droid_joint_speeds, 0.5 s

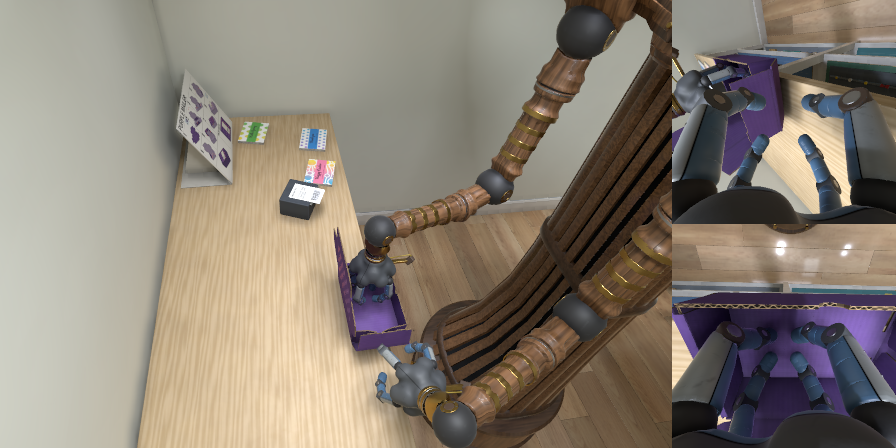R joints -31 11 10 87 -2 -97 -25, 584 -32 21, 1 0 -100, 69 72 1, 34, tips 0 -26 179, 27 0 179, 0 27 179, -27 0 179. L joints 0 7 27 90 45 -109 -64, 573 235 95, 9 -74 -66, -62 48 -62, 73, tips 0 46 179, 46 0 179, 0 -46 179, -46 0 179. Torso joints 561. Base. Camera 846 663 1107, -14 -67 -73, -99 16 5

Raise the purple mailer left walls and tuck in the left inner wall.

[0.00, 0.00, 0.00, 0.00, 0.00, 0.00, 0.00, 0.80, 0.000, 0.000, 0.000, 0.000, 0.000, 0.000, 0.000, 0.000, 0.000, 0.000, 0.000, 0.000, -0.01, 0.00, -0.01, -0.01, 0.00, 0.02, 0.00, 0.62, 0.000, 0.000, 0.000, 0.000, 0.000, 0.000, 0.000, 0.000, 0.000, 0.000, 0.000, 0.000, 0.000, 0.000, 0.000, 0.000]
